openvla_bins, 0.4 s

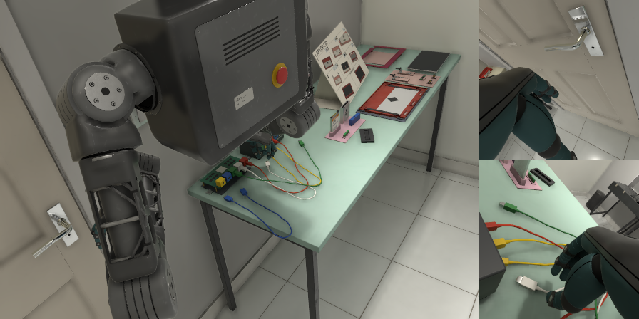R 93 -17 1525, 14 78 60, 99 -7 -14, 23, tips 15 28 124, 23 66 125, 7 66 125, -10 40 66. L -309 194 1042, 15 80 58, 96 -25 10, 96, tips 15 12 123, 21 -106 124, 4 -106 125, -13 -107 122. Base. Camera 949, -14 -81 -58

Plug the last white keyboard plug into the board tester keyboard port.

132 129 132 128 128 128 61 128 128 128 128 128 128 128 128 128 128 128 128 128 128 128 128 128 128 255 128 128 128 128 128 128 128 128 128 128 128 128 128 128 128
